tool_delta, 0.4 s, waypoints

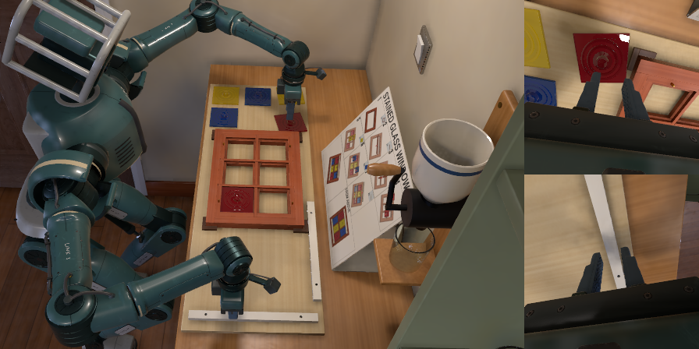R -23 1053 544, 0 100 0, -1 0 -100, 28. L 126 1038 1198, 0 100 0, -1 0 -100, 32. Base. Camera 1118, 3 74 67, 100 -4 0

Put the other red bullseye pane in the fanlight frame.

R500500500500500500500 L508483513500500500500 B500500500
